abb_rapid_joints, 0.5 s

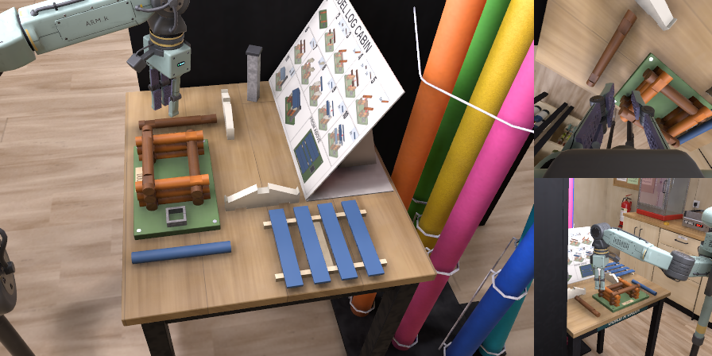R joints -109 103 83 88 -102 -103 -23, 448 484 115, -10 -2 -99, 66 -75 -5, 28. Torso joints 619. Base. Camera 569 -360 773, 8 68 -73, 100 -8 3
MoveAbsJ [-108.8,103.4,82.8,88.3,-102.3,-103.3,-22.7], vmax, fine, tool0;
g_MoveTo 27.6;
Set_torso [618.6];
Set_base [0.0,0.0,0.0];

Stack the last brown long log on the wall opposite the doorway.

MoveAbsJ [-106.4,96.1,84.1,79.0,-94.6,-97.7,17.7], vmax, fine, tool0;
Set_torso [620.5];
Set_base [0.0,0.1,0.0];
